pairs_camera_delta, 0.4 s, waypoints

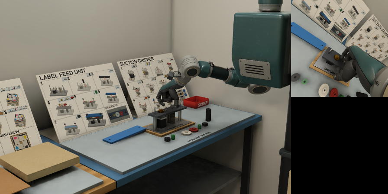R 97 48 1680, 0 97 26, -72 -18 67, 20, tips 16 22 106, 17 72 107, 6 44 73, -10 40 66, -21 39 59. Base. Camera 597, 0 -97 -26

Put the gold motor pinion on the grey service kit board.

position x=-28 y=-5 z=+15 rotation rx=+0.1 ry=-0.1 rz=+0.2 grip=+1 thumb thumb_x=+0 thumb_y=+0 thumb_z=+1 index index_x=+0 index_y=+0 index_z=+1 middle middle_x=+0 middle_y=+0 middle_z=+1 ring ring_x=+0 ring_y=+0 ring_z=+0 little little_x=+1 little_y=+1 little_z=+1 | base forward=+0 left=+0 turn_left=+0.0
